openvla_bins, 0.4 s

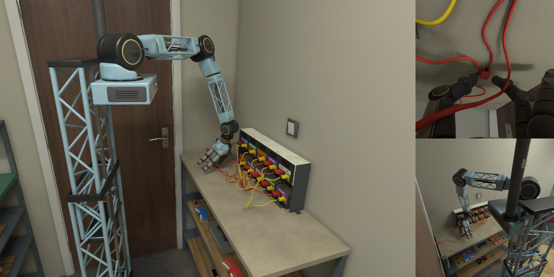R 60 153 1634, -24 77 59, -78 20 -59, 30, tips 0 -28 176, 30 124 158, 0 25 178, -30 125 157. Base. Camera 737, 2 -94 -34

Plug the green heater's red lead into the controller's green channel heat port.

128 131 129 128 128 128 49 128 128 128 128 128 128 128 128 128 128 128 128 128 128 128
